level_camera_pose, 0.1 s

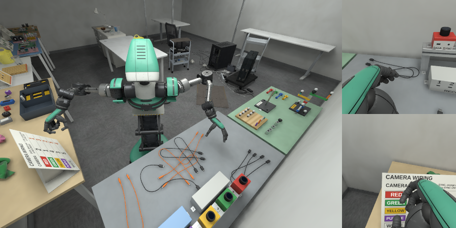R -619 639 526, 24 87 -43, -87 0 -49, 15, tips 17 26 107, 17 68 108, 6 44 74, -10 41 65, -22 39 59. L 317 757 598, -18 87 -47, -93 1 37, 96, tips 15 12 123, 21 -105 124, 4 -106 125, -13 -107 122, -28 -102 104. Base. Camera 1748, 2 68 74, 100 -2 0
R345660381524587457413500451015t500500500i500500500m500500500r500500500l500500500 L579689400482587453407501537096t500500500i500500500m500500500r500500500l500500500 B500500500

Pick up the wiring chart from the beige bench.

R345660382524587457413500451015t499500500l500501500 Ll499497498 B498445471
